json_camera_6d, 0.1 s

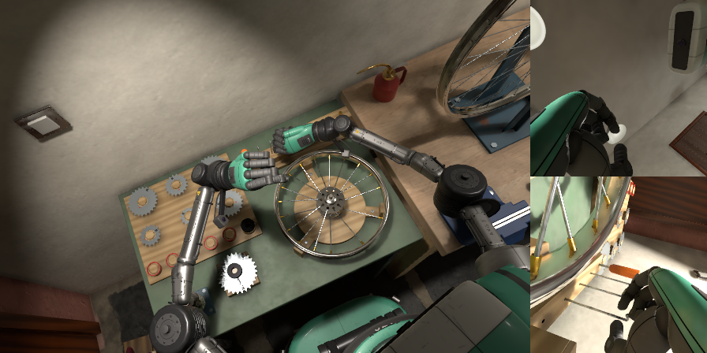R 44 -124 1200, -54 -36 76, -72 66 -20, 6, tips 17 32 107, 18 62 108, 6 43 74, -10 40 66, -22 39 60. L 49 2 774, 99 -7 -14, 14 1 99, 6, tips 17 -32 106, 18 -62 108, 6 -43 74, -10 -40 66, -22 -39 60. Base. Camera 1181, -11 -39 -91
{"right": {"position": [0.044, -0.124, 1.200], "rotation": [0.436, 0.658, 0.613, -0.722, 0.663, -0.198], "gripper": 0.006, "thumb": [0.017, 0.032, 0.107], "index": [0.018, 0.062, 0.108], "middle": [0.006, 0.043, 0.074], "ring": [-0.010, 0.040, 0.066], "little": [-0.022, 0.039, 0.060]}, "left": {"position": [0.049, 0.002, 0.774], "rotation": [0.070, 0.997, -0.025, 0.142, 0.015, 0.990], "gripper": 0.006, "thumb": [0.017, -0.032, 0.106], "index": [0.018, -0.062, 0.108], "middle": [0.006, -0.043, 0.074], "ring": [-0.010, -0.040, 0.066], "little": [-0.022, -0.039, 0.060]}, "base": [0.000, 0.000, 0.000]}

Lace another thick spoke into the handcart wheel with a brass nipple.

{"right": {"position": [0.044, -0.125, 1.200], "rotation": [0.437, 0.658, 0.613, -0.722, 0.663, -0.197], "gripper": 0.002, "thumb": [0.017, 0.036, 0.107], "index": [0.018, 0.058, 0.108], "middle": [0.006, 0.044, 0.073], "ring": [-0.010, 0.040, 0.066], "little": [-0.022, 0.039, 0.060]}, "left": {"position": [0.049, 0.002, 0.774], "rotation": [0.070, 0.997, -0.025, 0.143, 0.015, 0.990], "gripper": 0.006, "thumb": [0.017, -0.032, 0.106], "index": [0.018, -0.062, 0.107], "middle": [0.007, -0.043, 0.074], "ring": [-0.010, -0.040, 0.066], "little": [-0.022, -0.039, 0.060]}, "base": [0.000, 0.000, 0.000]}
